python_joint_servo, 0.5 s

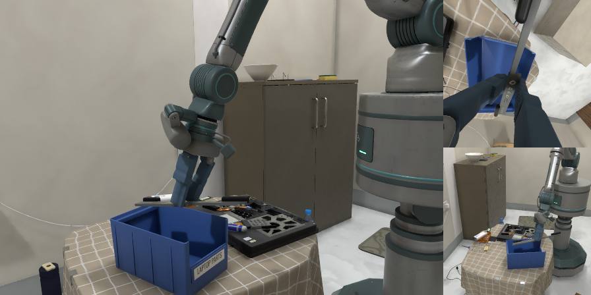R joints -30 59 94 -19 10 80, 605 317 191, 30 11 -95, 48 84 25, 20. Torso joints 118. Camera 421 968 420, 14 -97 -18, -99 -14 -3
arm.servo_j([-0.525, 1.021, 1.639, -0.337, 0.169, 1.395])
arm.gripper.move(0.020)
torso.move(0.118)

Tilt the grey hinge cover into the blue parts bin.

arm.servo_j([-0.484, 1.145, 1.540, 0.099, 0.183, 0.947])
arm.gripper.move(0.016)
